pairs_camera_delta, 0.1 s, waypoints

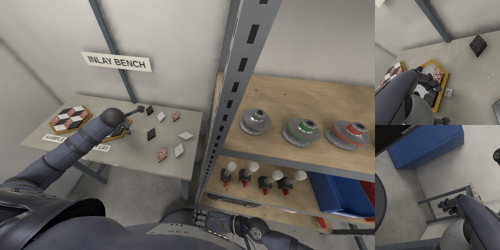R 87 416 605, -27 23 94, -96 3 -28, 96, tips 15 -12 123, 21 106 124, 4 106 125, -13 107 122, -28 104 102. L -306 18 685, -1 61 79, 54 67 -51, 48, tips 15 -15 125, 24 -78 125, 6 -79 126, -10 -40 66, -21 -39 60. Base. Camera 1440, 0 -62 -78

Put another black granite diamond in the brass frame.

R: position x=+1 y=+0 z=+0 rotation rx=+0.0 ry=-0.4 rz=-0.3 index index_x=+0 index_y=+0 index_z=+0 ring ring_x=+0 ring_y=+0 ring_z=+0 | L: position x=+24 y=-1 z=+1 rotation rx=-0.1 ry=-1.0 rz=-1.3 thumb thumb_x=+0 thumb_y=+0 thumb_z=+0 index index_x=+0 index_y=+0 index_z=+0 middle middle_x=+0 middle_y=+0 middle_z=+0 ring ring_x=+0 ring_y=+0 ring_z=+0 little little_x=+0 little_y=+0 little_z=+0 | base forward=+0 left=+0 turn_left=-0.1
